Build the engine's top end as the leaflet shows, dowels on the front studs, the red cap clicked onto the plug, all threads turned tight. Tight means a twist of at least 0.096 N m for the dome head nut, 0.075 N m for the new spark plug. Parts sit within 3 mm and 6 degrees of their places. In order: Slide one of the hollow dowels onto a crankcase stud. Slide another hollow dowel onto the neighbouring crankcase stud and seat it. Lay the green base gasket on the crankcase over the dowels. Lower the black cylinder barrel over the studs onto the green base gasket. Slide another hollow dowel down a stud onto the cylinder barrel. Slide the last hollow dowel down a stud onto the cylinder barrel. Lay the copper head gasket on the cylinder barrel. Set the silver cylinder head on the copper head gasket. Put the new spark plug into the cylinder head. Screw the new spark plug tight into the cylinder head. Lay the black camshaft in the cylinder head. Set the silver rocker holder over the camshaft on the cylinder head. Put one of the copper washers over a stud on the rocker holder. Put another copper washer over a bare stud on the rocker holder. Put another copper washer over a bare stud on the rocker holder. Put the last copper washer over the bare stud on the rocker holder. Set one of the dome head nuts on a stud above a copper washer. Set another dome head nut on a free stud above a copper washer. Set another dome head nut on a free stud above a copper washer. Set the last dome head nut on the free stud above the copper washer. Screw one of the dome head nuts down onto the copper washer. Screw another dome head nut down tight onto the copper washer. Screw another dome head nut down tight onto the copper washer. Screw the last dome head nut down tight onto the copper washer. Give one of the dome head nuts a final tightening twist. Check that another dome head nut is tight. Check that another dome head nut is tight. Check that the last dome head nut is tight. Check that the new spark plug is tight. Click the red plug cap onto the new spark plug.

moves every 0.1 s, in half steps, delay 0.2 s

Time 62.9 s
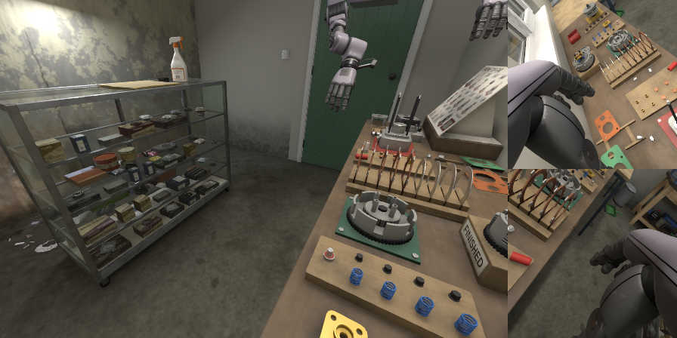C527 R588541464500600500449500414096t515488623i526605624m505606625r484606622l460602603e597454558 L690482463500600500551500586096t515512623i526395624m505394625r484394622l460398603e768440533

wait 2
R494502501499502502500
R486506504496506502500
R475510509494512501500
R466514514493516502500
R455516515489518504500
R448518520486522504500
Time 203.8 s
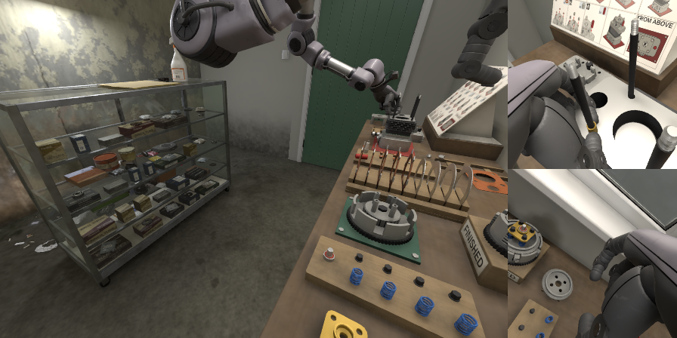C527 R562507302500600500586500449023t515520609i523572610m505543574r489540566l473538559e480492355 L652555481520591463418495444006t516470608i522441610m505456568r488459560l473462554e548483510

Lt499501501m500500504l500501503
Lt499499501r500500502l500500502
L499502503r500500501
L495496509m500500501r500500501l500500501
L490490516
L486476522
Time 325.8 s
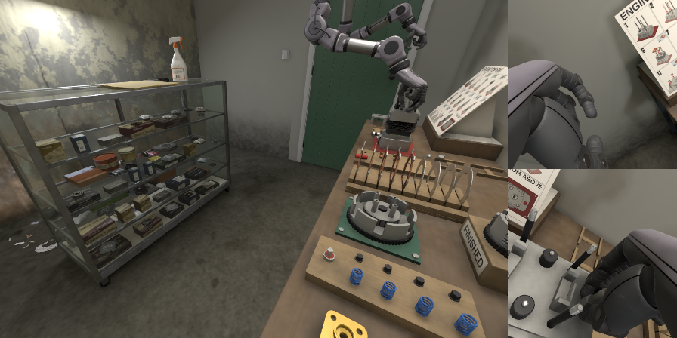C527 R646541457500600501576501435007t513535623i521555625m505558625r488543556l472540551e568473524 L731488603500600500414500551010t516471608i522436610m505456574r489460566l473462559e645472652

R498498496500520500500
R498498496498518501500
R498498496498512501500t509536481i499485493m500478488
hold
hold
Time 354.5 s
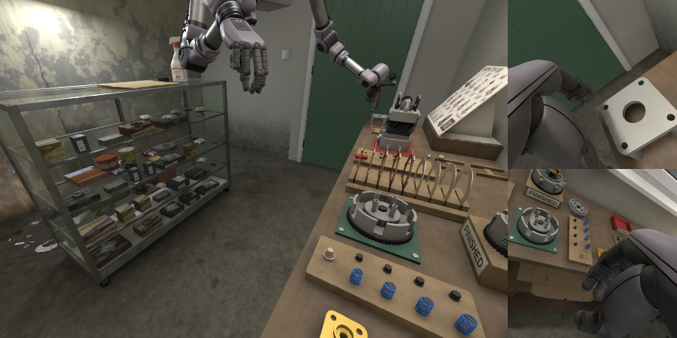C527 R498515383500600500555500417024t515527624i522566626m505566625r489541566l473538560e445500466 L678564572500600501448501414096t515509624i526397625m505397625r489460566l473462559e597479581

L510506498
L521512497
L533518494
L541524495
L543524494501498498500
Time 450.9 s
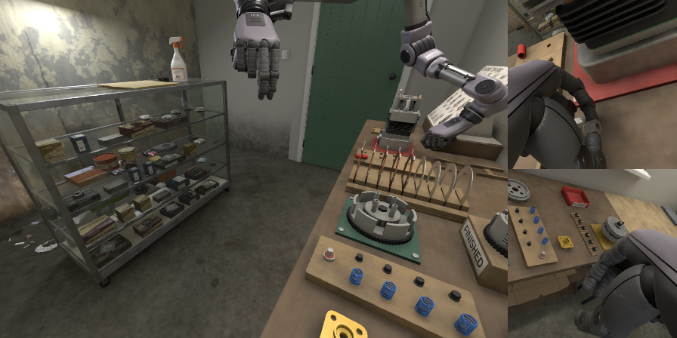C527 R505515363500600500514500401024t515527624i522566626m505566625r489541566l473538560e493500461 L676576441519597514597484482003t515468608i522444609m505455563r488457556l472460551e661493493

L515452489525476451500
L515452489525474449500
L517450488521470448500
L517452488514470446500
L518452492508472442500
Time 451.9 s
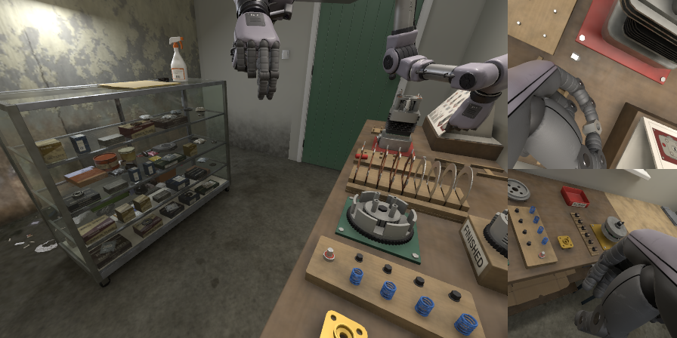C527 R505515364500600500514500401024t515527624i522566626m505566625r489541566l473538560e493500461 L687549438568541560543411512003t516467608i522443610m505455563r488457556l472460551e641501483

L522454493490474442500
L522454493485478443500
L520456493481482446500
L520456493479482445500
L522454493477482443500
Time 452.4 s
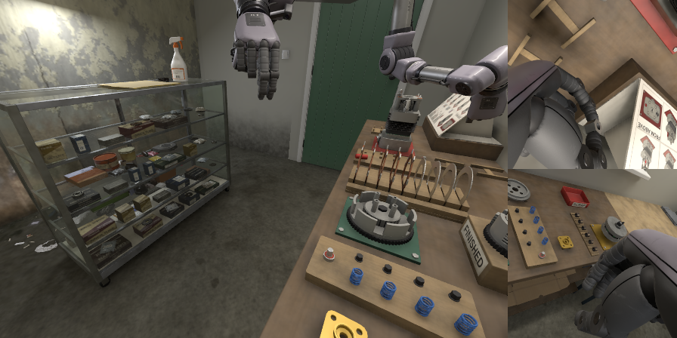C527 R505515364500600500514500401024t515527624i522566626m505566625r489541566l473538560e493500461 L692536436567515572494404526003t516467608i522443610m505455563r488457556l472460551e637501480

L522454493477484443500
L522454493477486445500
L522454493474486446500
L522454495470490447500
L522454495468494447500
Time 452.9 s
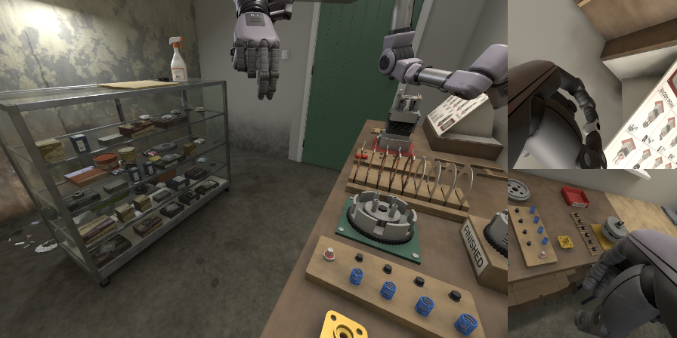C527 R505515363500600500514500401024t515527624i522566626m505566625r489541566l473538560e493500461 L697523435558499581443429540003t516467608i522443610m505455563r488457556l472460551e636501480

L519454497466498446500
L520454495466502448500
L519456497467502451500
L517458496468500453500
L516462496471500458500
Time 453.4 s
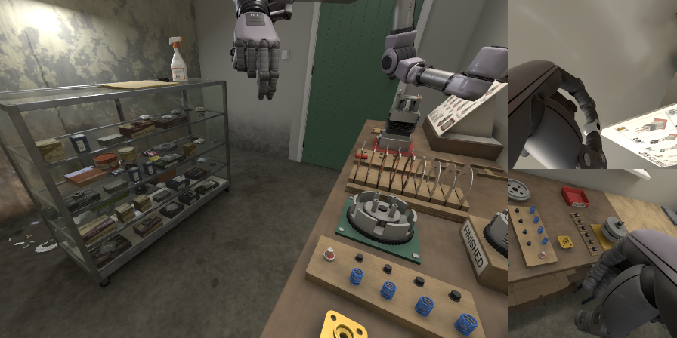C527 R505515364500600500514500401024t515527624i522566626m505566625r489541566l473538560e493500461 L703509433554499584417486554003t516467608i522443610m505455563r488457556l472460551e641501483

L514466495474502463500
L511474499481502470500
L509480498485500476500
L506486500490500483500
L504492499494500490500
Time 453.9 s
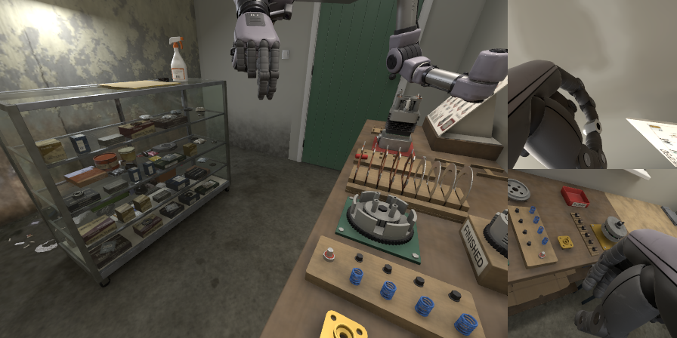C527 R505515364500600500514500401024t515527624i522566626m505566625r489541566l473538560e493500461 L707501433555500584419525553003t516467608i522443610m505455563r488457556l472460551e646500483

L502496500
hold
hold
hold
B499497500
B494491500
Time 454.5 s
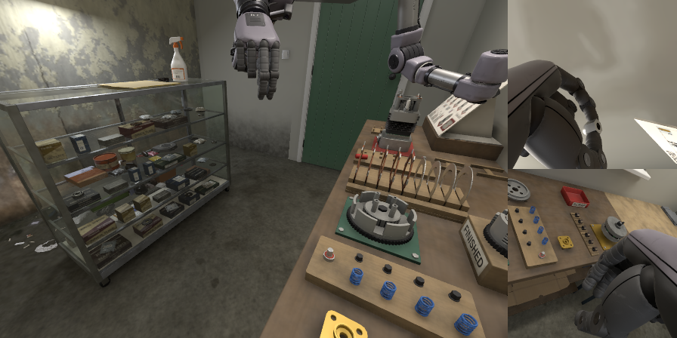C527 R505515363500600500514500401024t515527624i522566626m505566625r489541566l473538560e493500461 L707499432555500584420530552003t516467608i522443610m505455563r488457556l472460551e646499483

B486482500
B478472501
B472464501
B467457501
B464452500
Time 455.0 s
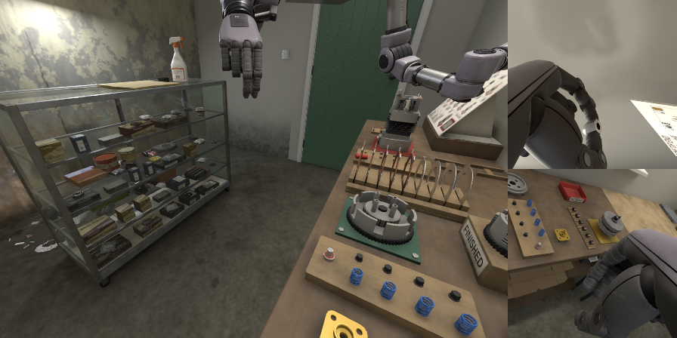C527 R492515370500600500514500401024t515527624i522566626m505566625r489541566l473538560e480500468 L695499440554500584420530552003t516467608i522443610m505455563r488457556l472460551e634499489

L498502501 B461449501
B460448501
B462450501
B464452501
B468458500
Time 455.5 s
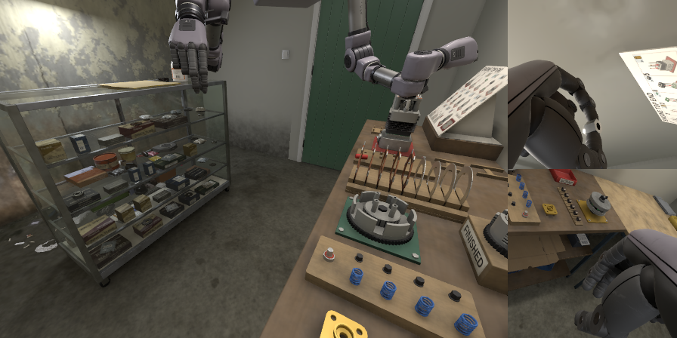C527 R463515387500600500515500401024t515527624i522566626m505566625r489541566l473538560e450500484 L665499457554499584420530552003t516467608i522443610m505455563r488457556l472460551e604499506

B472464500
B478472500
B485481501
B492490501
hold
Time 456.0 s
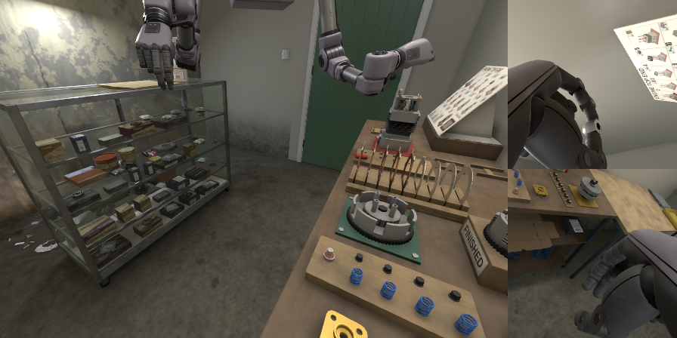C527 R443515398500600500515500401024t515527624i522566626m505566625r489541566l473538560e430500495 L645500468554500584420529552003t516467608i522443610m505455563r488457556l472460551e584499518

hold
hold
hold
hold
hold
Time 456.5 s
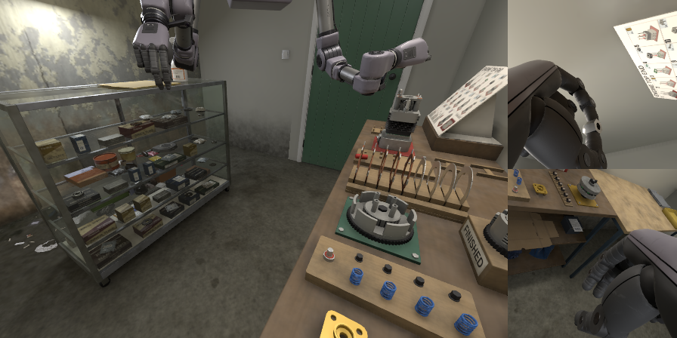C527 R442515398500600500515500401024t515527624i522566626m505566625r489541566l473538560e430500495 L645500468554499584420530552003t516467608i522443610m505455563r488457556l472460551e583499518

L500508500
L500518500
L500534502
L500550502
L499566504
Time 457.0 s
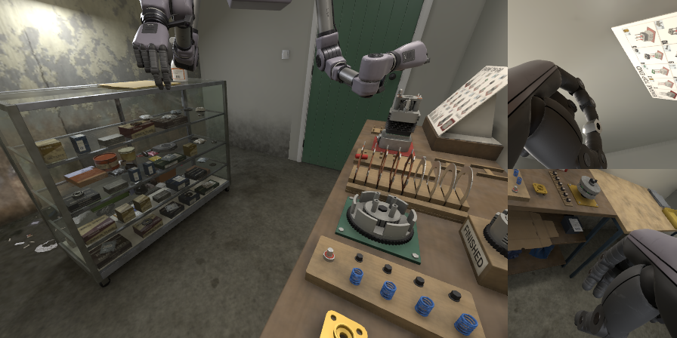C527 R442515398500600500515500401024t515527624i522566626m505566625r489541566l473538560e430500495 L645502468554499584420530552003t516467608i522443610m505455563r488457556l472460551e583499518

L501576504
L501570502
L500558502498498501500
L500540502
L500522500
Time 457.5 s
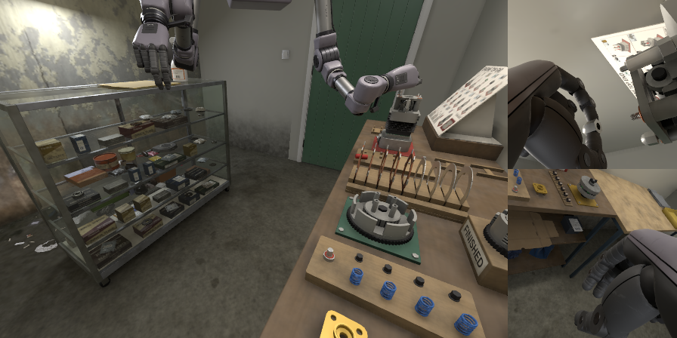C527 R442515398500600500515500401024t515527624i522566626m505566625r489541566l473538560e430500495 L645520469554499584420530552003t516467608i522443610m505455563r488457556l472460551e579500515

L502510500
hold
hold
hold
L498504500502500500500
L496510499503500503500
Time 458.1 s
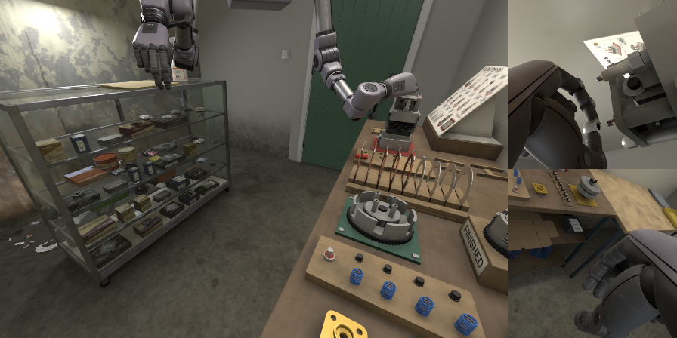C527 R442515398500600500515500401024t515527624i522566626m505566625r489541566l473538560e430500495 L645525470553500585419530551003t516467608i522443610m505455563r488457556l472460551e578500512

L497514497
L497512497501502502500
L499508498
L500504500
L500502500
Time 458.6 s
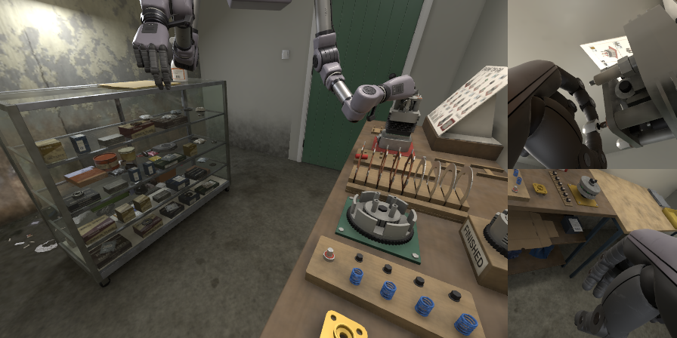C527 R442515398500600500515500401024t515527624i522566626m505566625r489541566l473538560e430500495 L644527469554499584419527552003t516467608i522443610m505455563r488457556l472460551e578501511

L500502502
hold
L500504500
L500506498
L500508498
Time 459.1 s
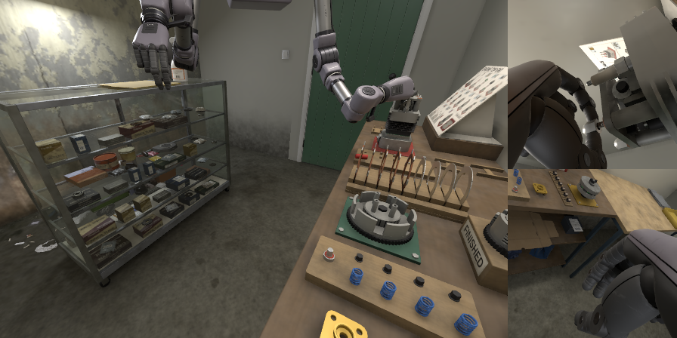C527 R442515398500600500515500401024t515527624i522566626m505566625r489541566l473538560e430500495 L644528469554500584419527552003t516467608i522443610m505455563r488457556l472460551e577501511

L500506500
L500504502
L500504502
hold
hold
Lt502497499
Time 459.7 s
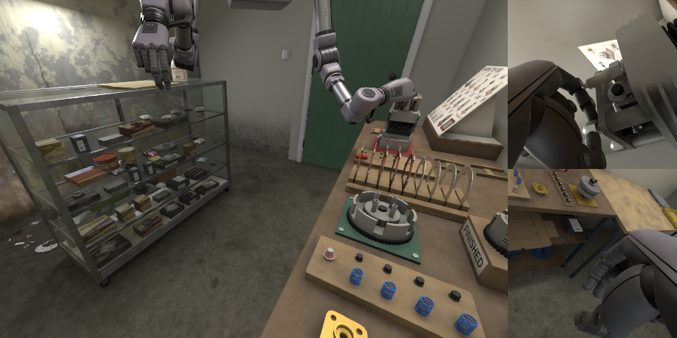C527 R442515398500600500515500401024t515527624i522566626m505566625r489541566l473538560e430500495 L644529469554500584419527552003t515467608i522443610m505455563r488457556l472460551e577501510

Lt501499499i500502499
Lt500501500i500499500
hold
Lt500501500i500499500
Lt500501500i500499500
Lt500503500i500497500
Lt500507500i501492499m500501503r500501503l500501502
Lt501505500m500501507r500501505l501502505
Lt500502500i500496499m500502507r500501505l501502507
Lm500500506r500501505
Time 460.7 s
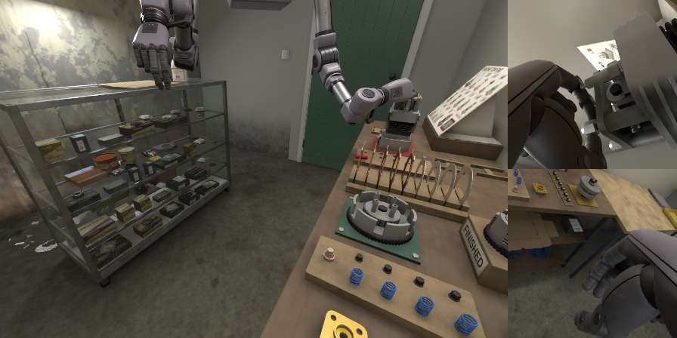C527 R442515398500600500515500401024t515527624i522566626m505566625r489541566l473538560e430500495 L644530469554500584419527552009t515471608i522438610m505456563r488457557l472460551e577501510

L500494500m500500505r500501505l500500504
L500488500r500501504
L500474500
L499464496
L495468486493500504500
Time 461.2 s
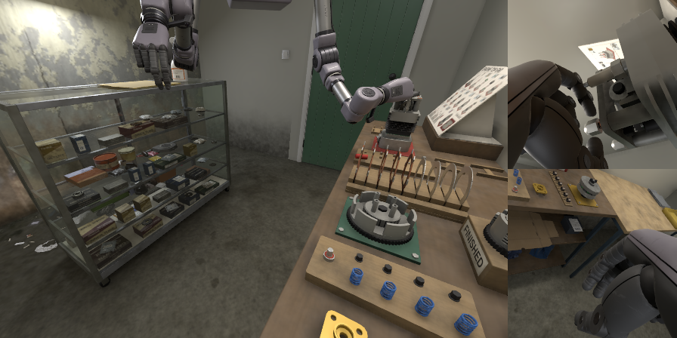C527 R442515398500600500515500401024t515527624i522566626m505566625r489541566l473538560e430500495 L644528469554500584419527552013t515473608i523434609m505457573r489459565l473462559e577501511

L490480475485502511500
L485492461477504517500
L482502450472504522500
L480508439464506526500
L477510430457508530500
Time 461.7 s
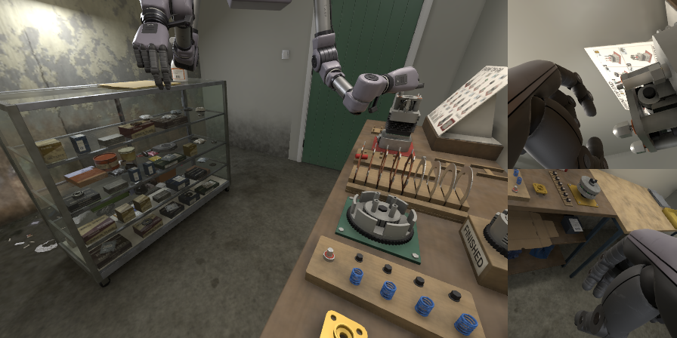C527 R442515398500600500515500401024t515527624i522566626m505566625r489541566l473538560e430500495 L642522464555513583418526550013t515473608i523434609m505457574r489460566l473462559e576501511

L476518426454508534500
L474530423452508535500
L476548426452506533500
L477566430455506532500
L480580433457508530500
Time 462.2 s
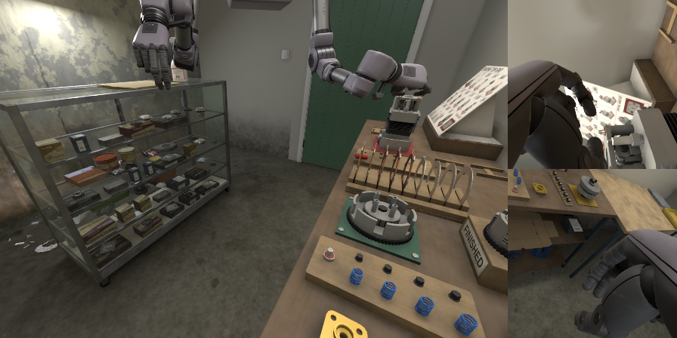C527 R442515398500600500515500401024t515527624i522566626m505566625r489541566l473538560e430500495 L635530442548562562414520546012t515473608i523434609m505457574r489460566l473462559e570501501

L481586437458508528500
L481582444462506527500
L483572452467506525500
L488560460470504521500
L491548469477504517500
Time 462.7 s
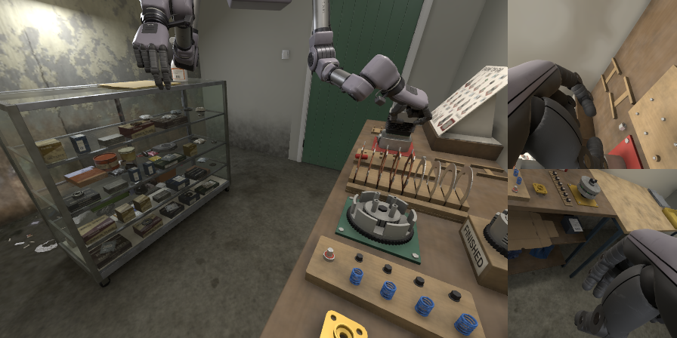C527 R442515398500600500515500401024t515527624i522566626m505566625r489541566l473538560e430500495 L629553424529591531411513544012t515473608i523434609m505457574r489460566l473462559e569500497

L495534480485504511500
L497518489490502506500
L499508496
L500502498
hold
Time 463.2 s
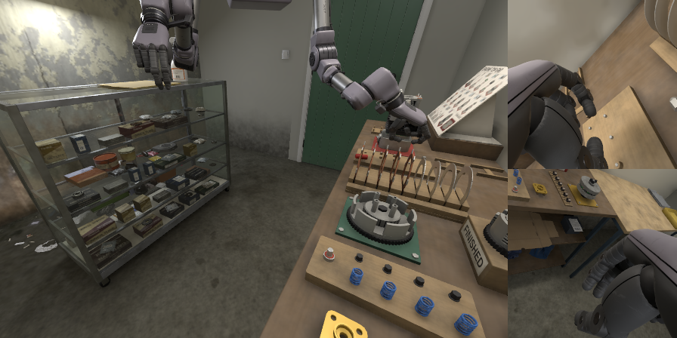C527 R442515398500600500515500401024t515527624i522566626m505566625r489541566l473538560e430500495 L626562417519597516411510545012t515473608i523434609m505457574r489460566l473462559e570500496

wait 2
Lt500503504i500496506
Lt500513513i501484515
Lt500528516i503471515
Lt500534510i502471508
Li502479500
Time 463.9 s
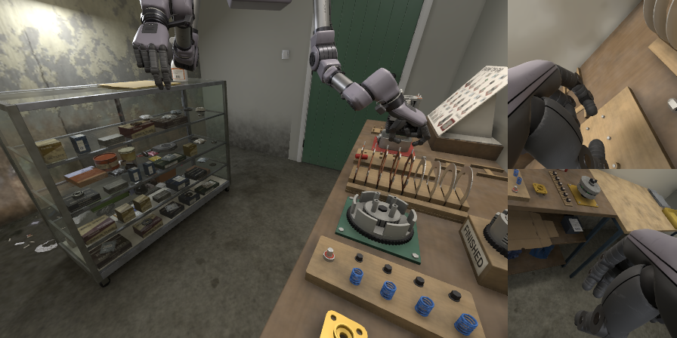C527 R442515398500600500515500401024t515527624i522566626m505566625r489541566l473538560e430500495 L626563417519597515411511545026t515481617i523422622m505457574r489460566l473462559e570500496

Lt500513499
Lt500505499
hold
hold
L499504496498500501500t500493501i499507501
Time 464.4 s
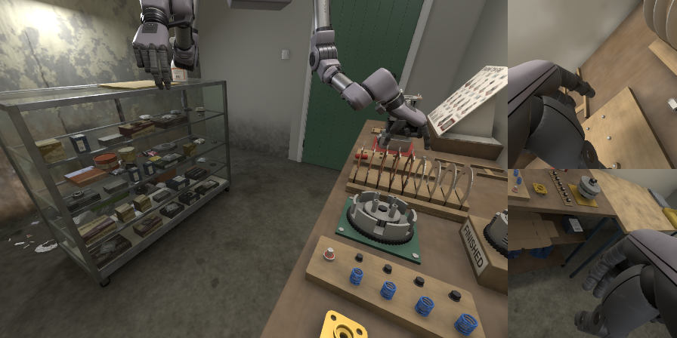C527 R442515398500600500515500401024t515527624i522566626m505566625r489541566l473538560e430500495 L626563417519597515411511545071t515512623i526396624m505457574r489460566l473462559e570500496

L498508491495498505500t500490501i499510501
L496512484489496510500t500488501i499512501
L493518478484496513500t500489500i499510500
L491526471479494517500t500489500i499510500
L491534463472492522500t500489500i499511500
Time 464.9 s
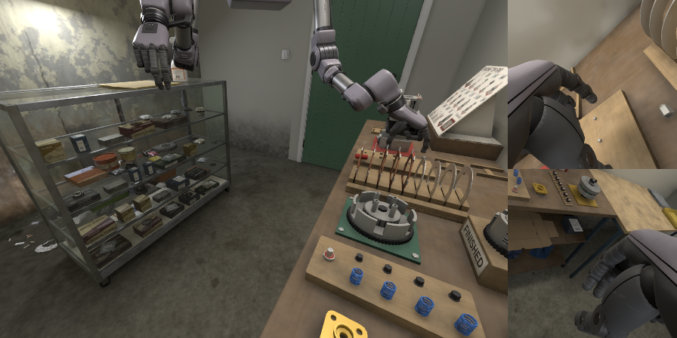C527 R442515398500600500515500401024t515527624i522566626m505566625r489541566l473538560e430500495 L625565413513599508410508542051t515499624i525409626m505457574r489460566l473462559e571499495

L490534460471492524500t500489500i499511500
L490534460471494524500t500489500i499511500
L490530466474494520500t500490500i499511500
L492524473481494516500t500492500i499507500
L494516482487496511500t500493500i499505500
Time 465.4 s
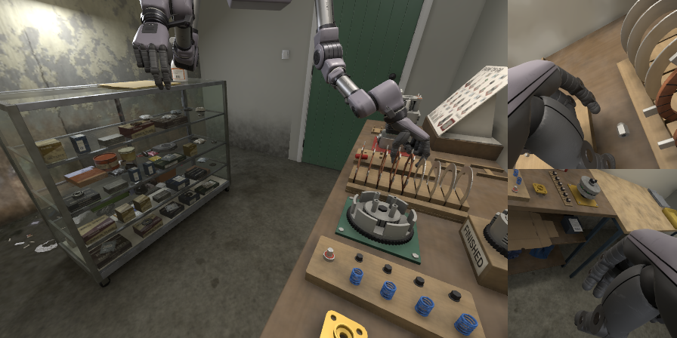C527 R442515398500600500515500401024t515527624i522566626m505566625r489541566l473538560e430500495 L622574403494599486407500536029t515484624i523424626m505457574r489460566l473462559e573498490

L497508489492498506500t500501500
Lt500497499i499508498m500500499r500500499l500500499
Lt500499500i500502500m500499501r500500501l500500501
Lt500499500
Lt501496500i500502500m500500499r500500499l500500499
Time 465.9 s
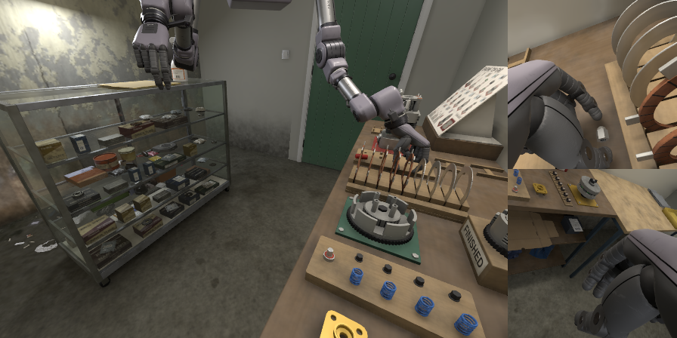C527 R442515398500600500515500401024t515527624i522566626m505566625r489541566l473538560e430500495 L621577399488597477406496533016t515477624i522435625m505457573r489460565l473462559e574497487

Lt500499500i500499500m500501500r500501500l500501500
Lt500499500i500501500m500501500
Lt499500500i500498500m500500501r500500501l500500501
Lt500499500
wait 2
L504510499498498500500
L509518498498496500500
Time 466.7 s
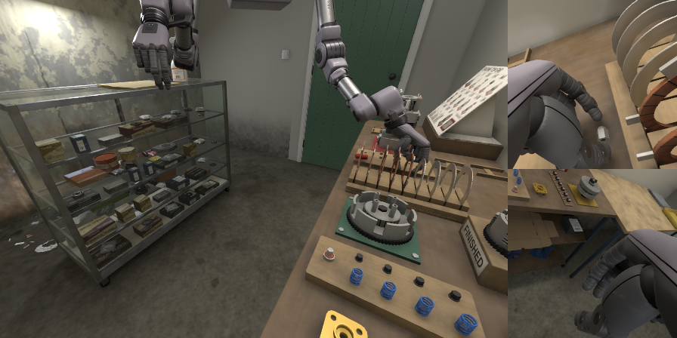C527 R442515398500600500515500401024t515527624i522566626m505566625r489541566l473538560e430500495 L621577399488597477406496533015t515475624i522433625m505457574r489460566l473462560e574497487

L511522497500496500500
L511524497500496500500
L509522498
L504518501
L500508500
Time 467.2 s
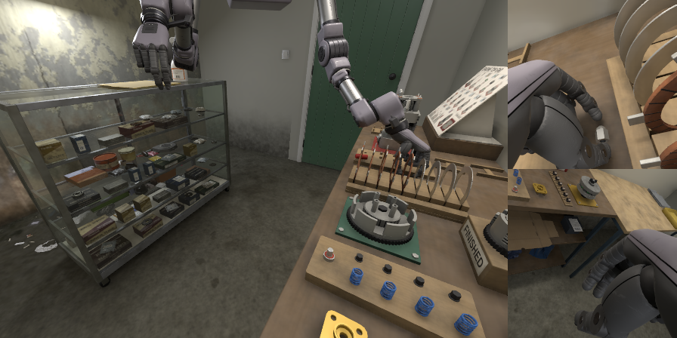C527 R442515398500600500515500401024t515527624i522566626m505566625r489541566l473538560e430500495 L623582399489597477405496530015t515474624i522433625m505457574r489460566l473462560e576494481

hold
hold
Lt500498500i500502500
Lt500496500i500503500
hold
Lt500496500i500503500
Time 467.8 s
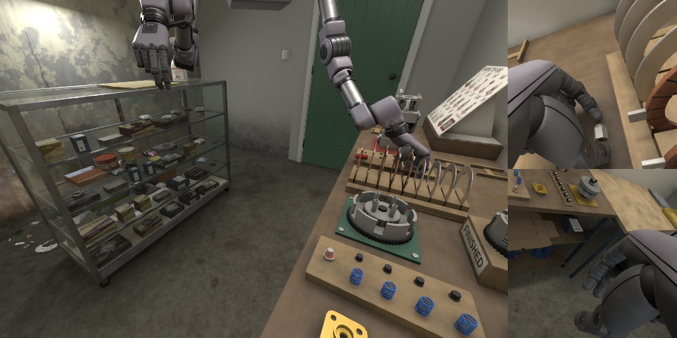C527 R442515398500600500515500401024t515527624i522566626m505566625r489541566l473538560e430500495 L623584399489597476405496530013t515474624i522434625m505457574r489460566l473462560e576493480

Lt500496500i500503500
Lt500496500i500503500
Lt500496500i500503500
Lt500495500i500503500
Lt500494500i500504501
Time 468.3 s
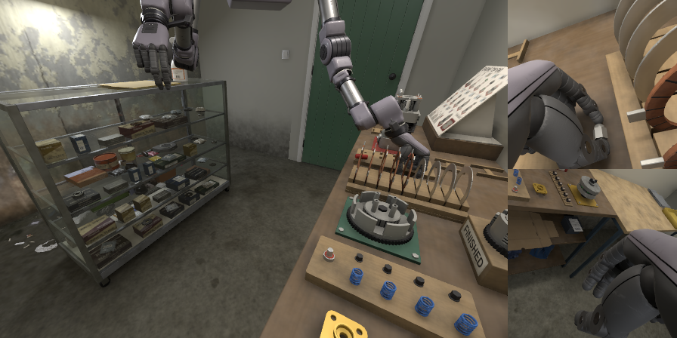C527 R442515398500600500515500401024t515527624i522566626m505566625r489541566l473538560e430500495 L623584399489596476405496530008t515470624i522438625m505457574r489460566l473462560e576494480

Lt500497499i500501500
Lt501493498i500505498m500500498r500500498l500500498
Lt501492497i500506497m500500497r500500497
L502500500t500490498i499508498m500500497r500500497l500500497
L502496500m500500497r500500497
